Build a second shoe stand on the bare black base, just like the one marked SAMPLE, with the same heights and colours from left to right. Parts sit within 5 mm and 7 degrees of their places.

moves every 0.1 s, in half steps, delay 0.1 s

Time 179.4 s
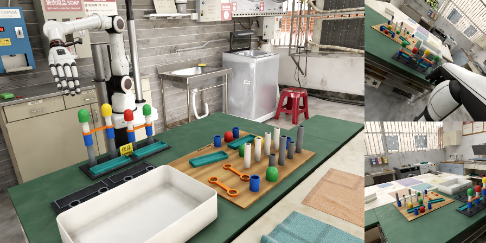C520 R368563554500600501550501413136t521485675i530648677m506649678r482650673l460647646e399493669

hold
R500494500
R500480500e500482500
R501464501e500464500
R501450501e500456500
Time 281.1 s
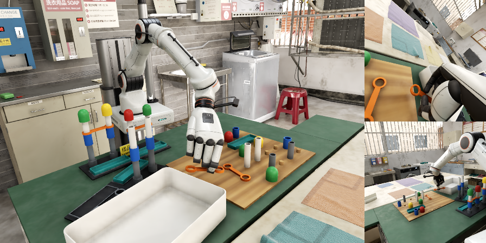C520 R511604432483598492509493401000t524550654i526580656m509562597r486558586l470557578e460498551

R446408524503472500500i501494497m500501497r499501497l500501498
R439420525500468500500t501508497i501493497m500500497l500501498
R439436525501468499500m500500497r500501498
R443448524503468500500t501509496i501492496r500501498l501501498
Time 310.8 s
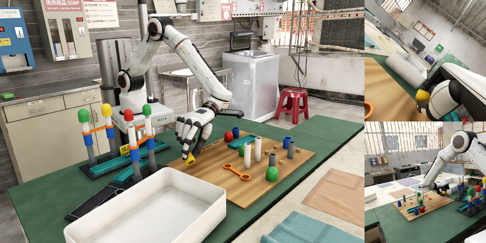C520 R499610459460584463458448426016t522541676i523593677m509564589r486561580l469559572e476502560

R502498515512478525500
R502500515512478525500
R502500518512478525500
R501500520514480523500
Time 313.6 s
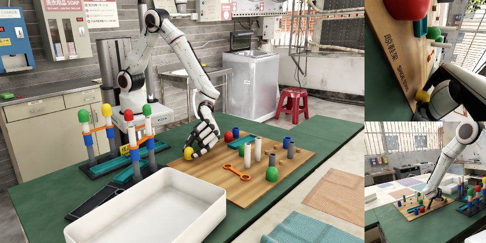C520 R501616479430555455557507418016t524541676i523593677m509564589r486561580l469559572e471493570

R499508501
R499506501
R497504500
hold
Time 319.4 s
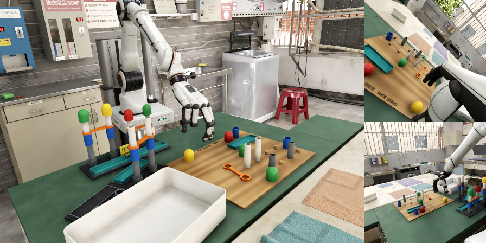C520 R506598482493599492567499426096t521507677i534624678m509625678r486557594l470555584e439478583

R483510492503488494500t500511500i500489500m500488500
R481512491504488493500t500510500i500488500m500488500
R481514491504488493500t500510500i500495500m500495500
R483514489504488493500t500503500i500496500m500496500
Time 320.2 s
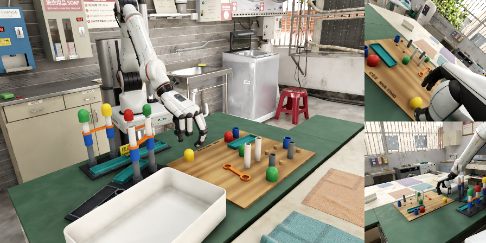C520 R500604478503600497578496438065t521523677i534608678m509609678r486557594l470555584e438480575

R493510499501498499500t500501500
R493510499501498499500t500502500
R494510497500498497500
R496506499
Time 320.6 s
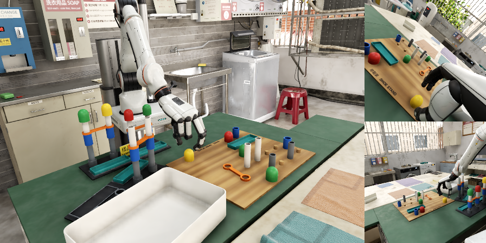C520 R499607478504600497579495439064t521524677i534609678m509609678r485557594l470555584e438481572

R497500500500498500500
R499498501
hold
hold
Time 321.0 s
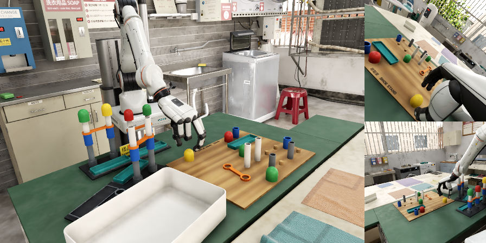C520 R499607477504600497580495440063t521524677i534609678m509609678r485557594l470555584e438481572

hold
R497520503t500504500i500495500m500496500
R497542506t500510500i500490500m500490500
R497550506501500499500t500512500i500487500m500488500
R499538501t500511500i500488500m500488500
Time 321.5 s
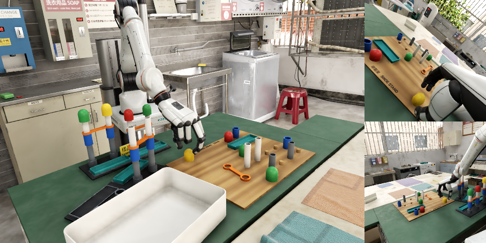C520 R499613478504600498580495440049t522531677i534601678m509601678r485557594l470555584e440483568

R499520499t500509500i500494500m500494500
Rt500504500i500497500m500496500
Rt500500499i500498499
Rt500507498i499494499m500495498r500501498l500501499
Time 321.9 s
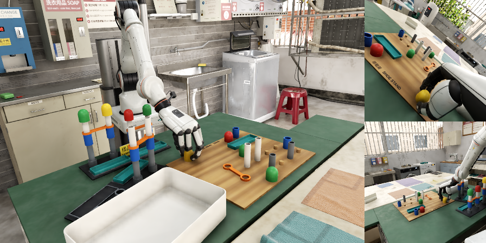C520 R499617478505600498580495440033t522539677i534593678m509593679r485557594l470555584e440483566

Rt501515496i499492498m500492497r500500496l501500496
Rt501516496r500500496l501501496
Ri499492498m500493498r500500496l501501496
R499494501t501513497i499493498r500501496l501501496
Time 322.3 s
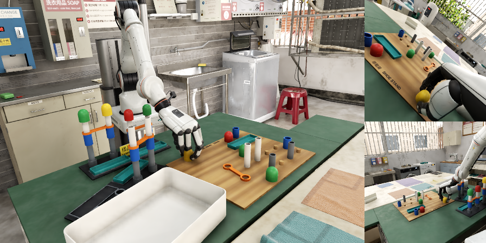C520 R499617478505600498580495440030t522540676i534590678m509592678r486557590l470556580e441483566

R499472501t501512497r500501496
R496446502t501511498i499494499m499494498r500501496l500501497
R491420498t501509498i499495499m499495498r500501496l500501497
R490406493r500501496l500501497
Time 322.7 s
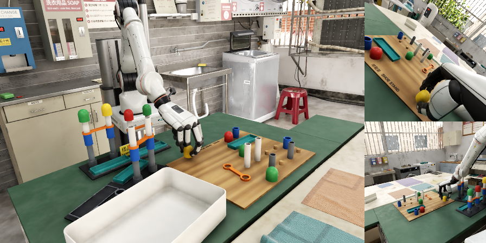C520 R499610478505600498580494440030t521540676i534590678m509591678r486558585l470558576e438481572

R482398487t501507499i500496499m500496499r500501497l500501497
R475402483t500506499m500497499r500502498
R468404476t500505499i500497499
R462408470t500505499m500498499l501500501
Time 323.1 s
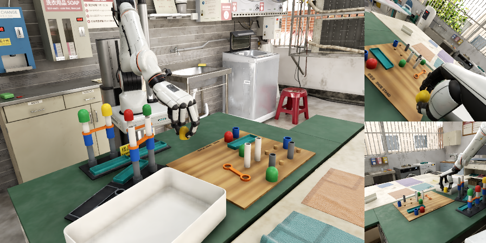C520 R495588475505600497580494440031t521539677i534590678m509591678r486559581l469559573e434478581

R455414464t500504499i499498499r499500502l501499502
R446422458501498501500t500503499r499500503l501499503
R441430454t501504499l501499503
R438434449t501508498i500497499m500497499r500500501l500500501
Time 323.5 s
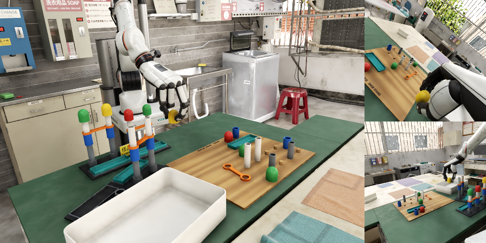C520 R485570466505600498580494440031t521538676i534590678m509591678r485559583l470558575e432478580

R432440443t501512498i499495499m500495499r500500498l500500499
R430448444500498500500t501513497i499494498m500494498r500501497l500501498
R428456442i499493498r500501497l500501497
R427462441t501510498i499494499r500501497
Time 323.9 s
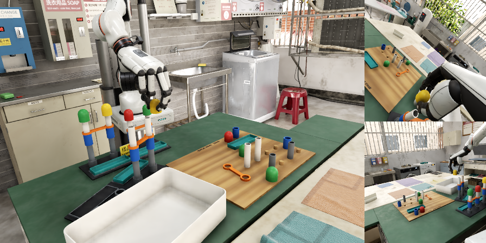C520 R470558454506600498581494441030t522540676i534590678m509591678r486560582l469559574e429480572

R432476443t500509498m500495498r500501498
R440490450i499495499
R460510469t500507499m500496499
R479522484t500506499i499496499m500497499
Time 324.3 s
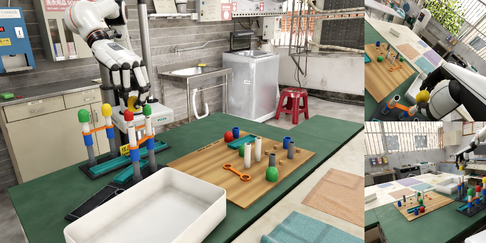C520 R456554443506600498581494441030t521539676i534590678m509591678r486561580l469559572e426484562

R493518496499500501500t501505499i500497499
Rt501505499i500498499m500498499r500500501l501500501
Rt501504499r500499503l501499503
R500496503t500503499m500499499r500499504l501499504
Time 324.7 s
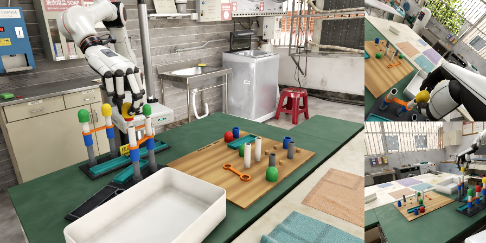C520 R455558441506600498581494441031t522539677i534590678m509591678r486561581l469559573e426485561

Rt500505499m500498499r500499503
Rt500509498i499496499m500497499r499500500l501500500
Rt501512498i499494499m500495499r500501498l500501498
R502498504t501512497m500494498r500501497l500501497
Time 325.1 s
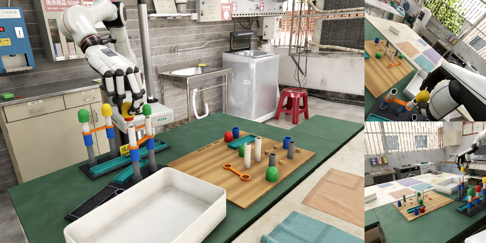C520 R455558441505600498581494441031t521539676i534590678m509591678r486560584l469558576e426485561

Rt501511498r500501497
Rt501508498i499495498m500495498
Rt501506499i499496499m500496499r499501498l500500499
Rt501505499i499497499m500497499r500500499
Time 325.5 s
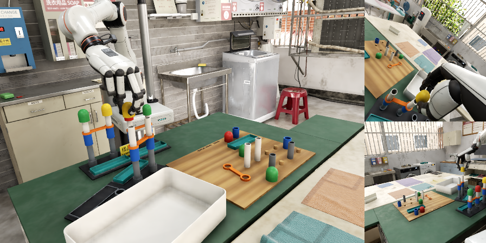C520 R455558442505600498581494441030t522539676i534590678m509591678r486561580l469559573e426485561

R499506501r500500501l501500501
R499520501500500497500t500505499m500498499
R499530501500500494500r500499502l501499502
R500532500
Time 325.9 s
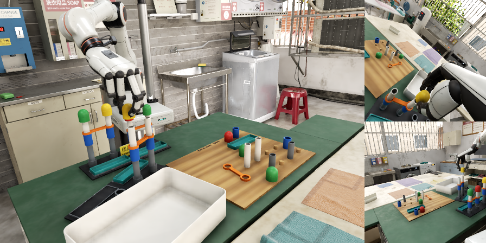C520 R455561441507600498581493441031t522539677i534590678m509591678r486561581l469559574e426485561

R500526500500500497500
R500520503t501507499m500497499
R500514503r500501499l501501499
R500514503
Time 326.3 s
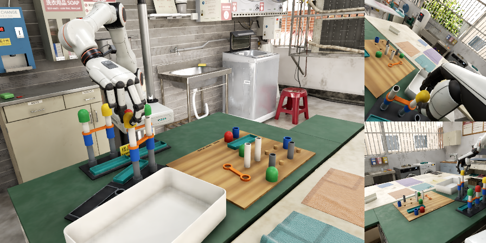C520 R455567441509600498581492441031t522539677i534590678m509591678r486560582l469558575e426486560

R500520503t500506499
R500526503t500505499
R500520503t500504499m500498499r500499501l500499501
R499508501i500498499r500499502l500499502
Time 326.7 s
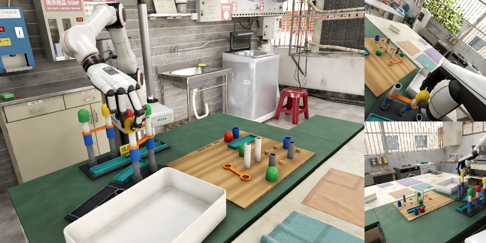C520 R455572441509600498581492441031t522539677i534590678m509591678r486560582l469559574e425486559

Ri500498500
Rt500507498i499497499m500497499
Rt501510498i499495499m500496499r499501499l501500499
Rt500505499i500498499m500498499r500500499l500500499
R499500504t500499500i501500500m500501500r500499500l499500500
Rt500498500i500501500r500500501l500500501
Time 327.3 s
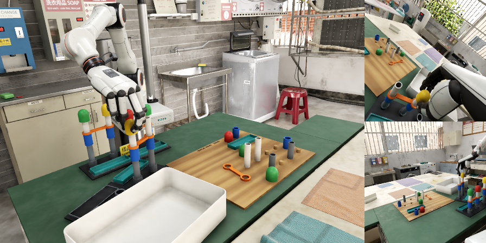C520 R455572441509600498581492441031t522539676i534591678m509592677r486560583l469558575e425486559

R499498501t500498500i500502500m500502500
R499482501t500498500i500503500m500502500
R500456503t500497500i500503500m500503500
R500436503t500492500i500510500m500509500r500499503l500500502
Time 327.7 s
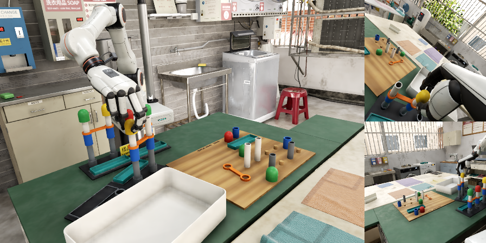C520 R455570441508600498581492441036t521536676i534593678m509594677r486560584l469558576e425486559

R500434503t500488500i500514500m500514500l500500504
R500452503i500512500
R500476503t500495500r500500503
Ri499502500l501500502
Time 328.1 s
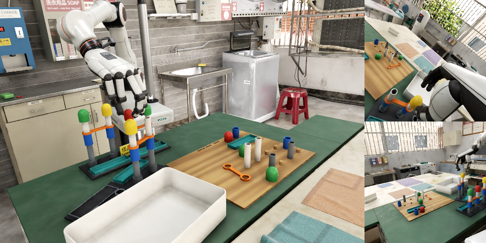C520 R455558441508600498581492441062t521525676i534608678m509608678r486559587l468558580e426485561

Rr500500503l501500502
Rr500500503l500500502
R510492509t500507500i500495500m500495500r500498504l501498504
R534484523500502500500t500512500i500489500m500489500l501498503
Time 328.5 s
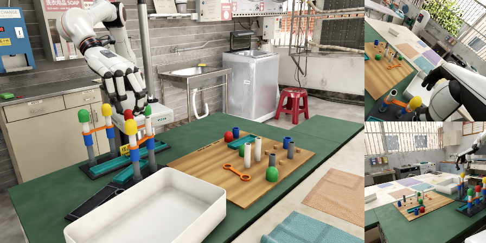C520 R455558441508600498581492441063t521524676i533609678m509608678r486559591l469558582e426485561

R558492537500504500500t500512500i500488500m500489500r500499502
R576512548499504501500t500510500i500488500m500489500
R580530552500504503500t500509500i500489500m500490500
R586538554501506501500t500508500i500495500m500496500
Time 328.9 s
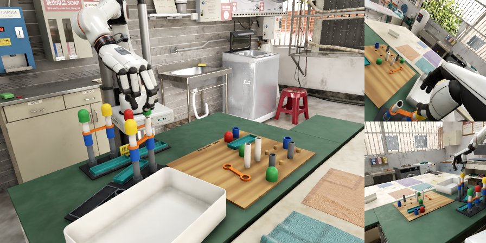C520 R469559449508600498579493439033t521539677i533593678m509594678r486557594l470556585e430481570

R584540553500506500500t500503500i500497500m500496500
R583540552500506500500t500499500m500499500
R584540553500508500500t500505498i500495499m500496499r500500499l500500499
R583540552500508500500t500502500i500499500m500499500r499500500l501500500
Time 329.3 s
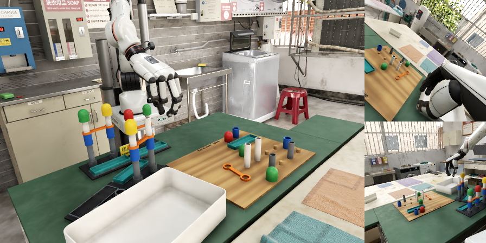C520 R487569460506600499576495435024t521543676i533588678m509589678r486557594l470556585e434479577

R584542553500508500500t500504499i500498499m500498499r500500499l501500499
R583540552499508501500t501509498i499496499m500496499r500501496l501500496
R583540552499506501500t500499501i500502501m500501501r500500501l500500501
R583540552500506500500l500500502
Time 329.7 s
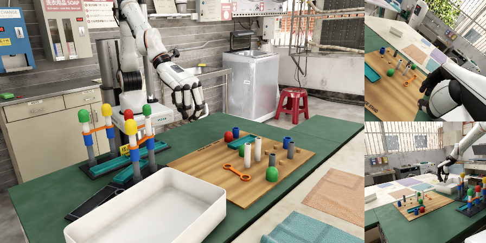C520 R506578471504600498572496430012t522551675i533584677m509585677r486557591l470556582e437478580

R583542552501508501500i501503501
R583540552501508501500
R584540550500508500500
R583542552500508500500
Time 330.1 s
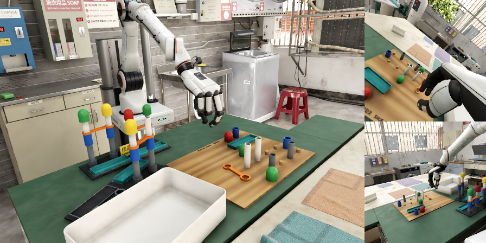C520 R524587482502600499567498426021t521546677i534588678m509588678r486557594l470556585e444479580

R583540552501506499500
R584540553501506499500
R583542552500506500500
R583542552500506500500
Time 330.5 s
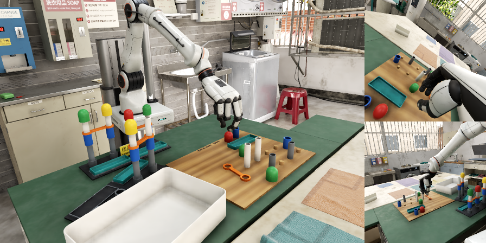C520 R543597492501600500564499423021t521546677i534588678m509588678r486557594l470556585e454482577

R576546548
R564546540500504497500
R545546531
R526538519
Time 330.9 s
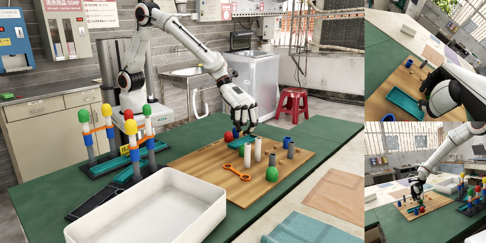C520 R559608502500600500561500421021t522546677i534588678m509588678r486557594l470556585e464487576

R510528509
hold
R497500500
hold
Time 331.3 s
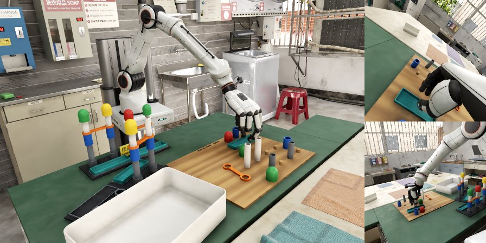C520 R562613503501600500561499421021t522546677i534588678m509588678r486557594l470556585e467489575

hold
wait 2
R496496499
R494496497
hold
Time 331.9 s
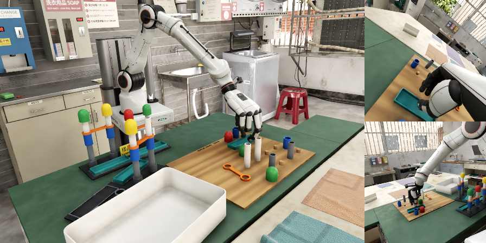C520 R561613503501600500561499421021t522546677i534588678m509588678r486557594l470556585e466489575

hold
hold
R496510504
R496524504
R496528504
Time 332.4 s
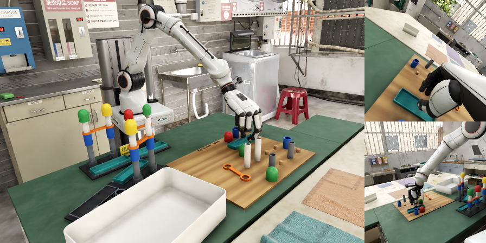C520 R561615503501600500561499421021t522546677i534588678m509588678r486557594l470556585e467489574

R497522503
R497512500
R497502500
hold
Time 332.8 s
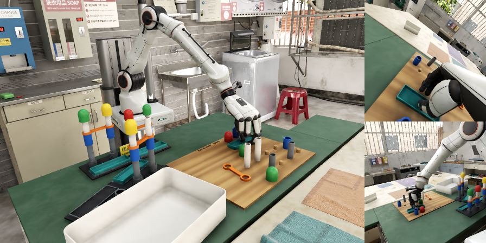C520 R561618504501600500561499421021t521545677i534588678m509588678r486557594l470556585e469490573

hold
Rt500504500i500496500m500497500
Rt500506500i500494500m500495500
Rt500506500i500494500m500494500
Rt500507500i500493500m500494500
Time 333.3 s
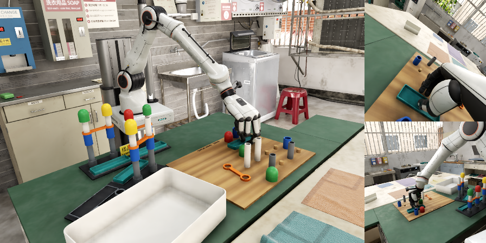C520 R561618504501600500561499421013t521549677i534582679m509583678r486557594l470556585e468490573

Rt500507500i500493500m500494500
Rt500507499i499498499m500494499
Rt500507499m500499499
Rt501507497i499494498m500497498r500500499l500500499
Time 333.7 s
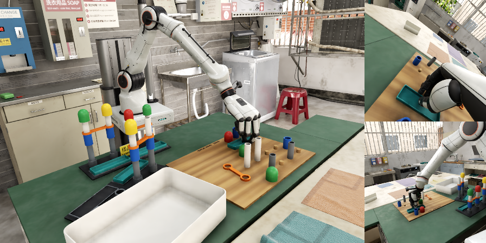C520 R561618504501600500561499421002t521555677i534579678m509579678r486557594l470556585e469490573

Rt502514495i498489498m499493497r500500496l500500497
Rt502521492i497485496m499489495l501500496
Rt502523491i497486495m499489495r500500496l501501496
Rr500500496l501501496
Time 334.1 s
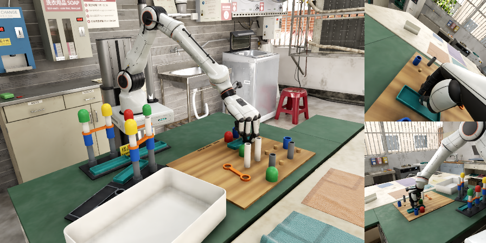C520 R561618504501600500561499421000t521558676i534576679m509576677r486557590l470556581e469490573

Rt503523491r500501496l501501497
Rr500501496l501501497
R497496500r500501496l500501497
R494472500
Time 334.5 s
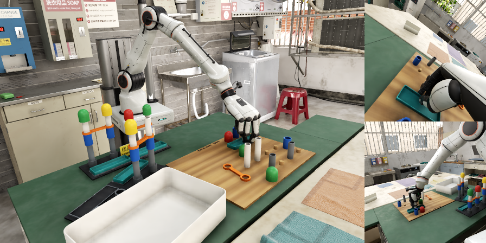C520 R561618504501600500561499421000t521558676i534576679m508576677r486558584l470558576e469490573

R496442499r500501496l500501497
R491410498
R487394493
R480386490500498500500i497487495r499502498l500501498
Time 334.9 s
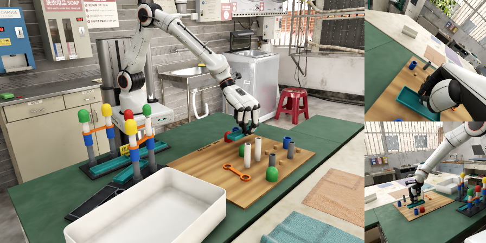C520 R560601503501600499561498421000t521558676i534575678m509577677r486558581l469559573e461485578

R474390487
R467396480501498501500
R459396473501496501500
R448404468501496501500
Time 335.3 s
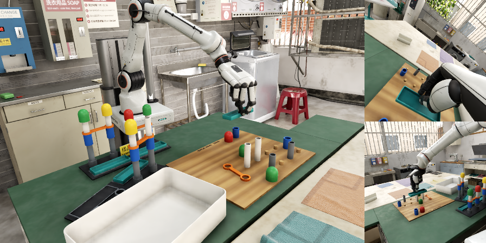C520 R553579498501600499562498422000t521563674i534573678m508573676r486560579l469560572e451480583

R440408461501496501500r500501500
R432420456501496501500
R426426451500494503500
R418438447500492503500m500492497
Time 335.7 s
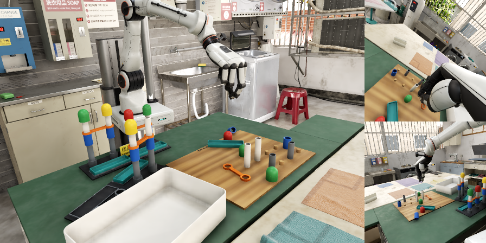C520 R540561489501600499565499424000t521563674i534573678m508573676r486561579l469560572e443478585

R416446444501492501500
R413456441501492501500m500492496
R411462440500492500500t502512496i498492497m499495498r499501497l500501498
R410466439500492500500t500504499i499496499m499499500r500501497
